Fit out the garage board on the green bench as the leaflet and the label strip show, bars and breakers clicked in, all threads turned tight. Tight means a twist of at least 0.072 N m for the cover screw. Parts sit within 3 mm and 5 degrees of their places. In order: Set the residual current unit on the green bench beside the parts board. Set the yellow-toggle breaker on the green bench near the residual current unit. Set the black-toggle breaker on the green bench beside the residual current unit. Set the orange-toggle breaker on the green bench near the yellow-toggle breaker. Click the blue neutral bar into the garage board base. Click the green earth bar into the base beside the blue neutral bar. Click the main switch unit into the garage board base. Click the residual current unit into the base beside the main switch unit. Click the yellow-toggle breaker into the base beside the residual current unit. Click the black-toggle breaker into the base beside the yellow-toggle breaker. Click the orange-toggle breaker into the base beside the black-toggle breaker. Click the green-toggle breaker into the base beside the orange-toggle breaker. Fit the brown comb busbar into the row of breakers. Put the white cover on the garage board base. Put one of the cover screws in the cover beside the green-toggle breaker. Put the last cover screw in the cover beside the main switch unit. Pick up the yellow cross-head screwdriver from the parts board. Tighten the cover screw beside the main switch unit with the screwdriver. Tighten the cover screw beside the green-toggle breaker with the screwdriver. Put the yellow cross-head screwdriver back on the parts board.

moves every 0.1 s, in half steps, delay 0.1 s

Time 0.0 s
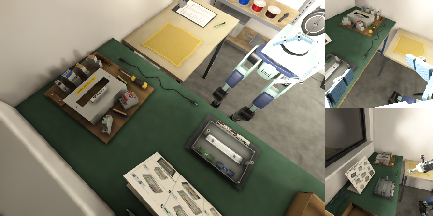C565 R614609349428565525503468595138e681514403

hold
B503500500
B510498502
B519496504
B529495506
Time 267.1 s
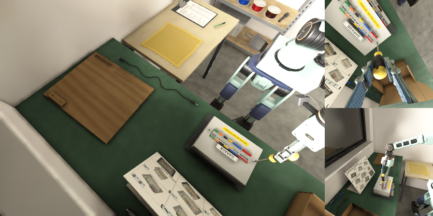C565 R605618266516597479578501563032e647527344

R498500492498392499500e456542453
R498500492498392499500
R500500493500400500500
R497500493500418500500
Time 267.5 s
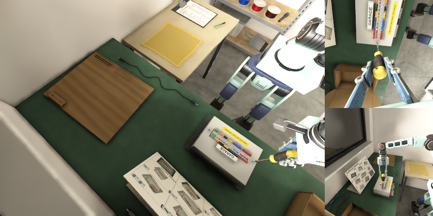C565 R604618264526596497509500600032e638536334

R498500496498442499500
R498500499498472499500
hold
hold
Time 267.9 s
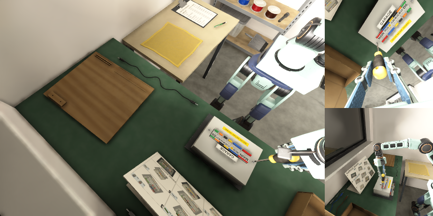C565 R604618264526596506474501597032e636540331

R500506500
R500510500
R502510501
R503508499
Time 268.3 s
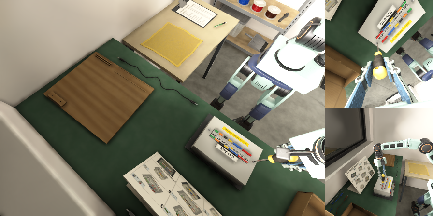C565 R604619264526596506474501597032e636540331

R503506499
R503506499498502499500
R502508501498512499500
R501508503500526500500
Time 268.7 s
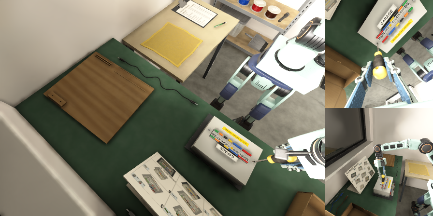C565 R604621264526596506475501597032e636540331

R501508503500542500500
R500508504500560500500
R501508506500584500500
R501508506502606501500e546458536
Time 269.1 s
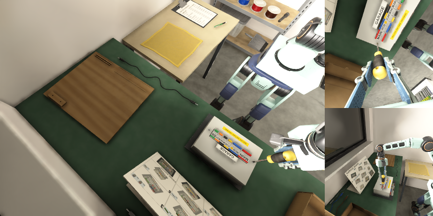C565 R604621265527596497505502600032e638536335

R504508505502614501500e556456538
R504510505502618501500e558460539
R504510505503618499500e557466537
R505510503503618499500e556474531
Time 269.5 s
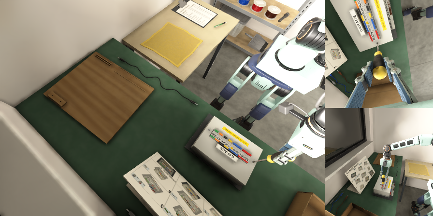C565 R605621266513596476583502555032e652524346

R508510503503614499500e555480521
R508510503502608501500e553488510
R506510502503606499500e550496496
R506510499501608498500
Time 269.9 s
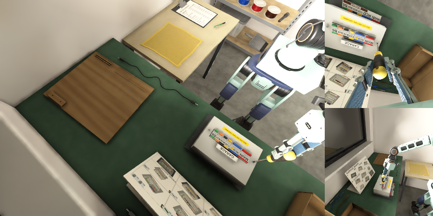C565 R607621267491596474597502476032e663521350

R504510498501610498500
R505510496503610499500
R504510493503614499500
R504510493502616501500e553550420
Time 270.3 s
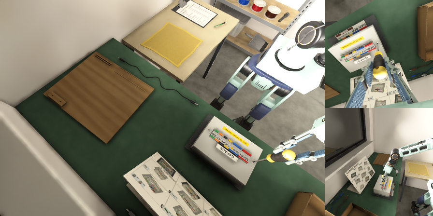C565 R608621266477596485557501418032e671523344

R503508492502618501500e546562413
R501508491502618501500e528570411
R498508492501618503500
R497508493501620503500
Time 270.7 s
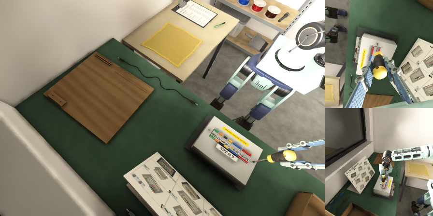C565 R609621264477597510465501406032e679539322

R494508494501618503500
R493506496502620501500
R495506497502608501500
R497506498503584502500
